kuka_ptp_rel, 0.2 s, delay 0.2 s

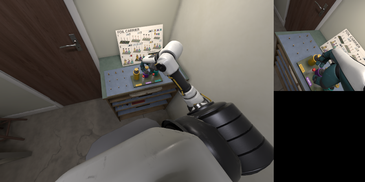R joints 7 39 137 44 -92 13, 409 -269 220, 3 1 -100, 94 34 3, 30, tips 15 25 124, 23 69 126, 6 69 125, -10 41 64, -21 39 58. Torso joints 405. Base. Camera 57 -34 672, 47 -22 -86, -42 -91 0

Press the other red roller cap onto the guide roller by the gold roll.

PTP_REL {A1 -0.03, A2 -0.02, A3 0.18, A4 -0.02, A5 -0.11, A6 0.11}
GRIP(29.7)
SET_ring({ring_x 0.0, ring_y 0.0, ring_z 1.1})
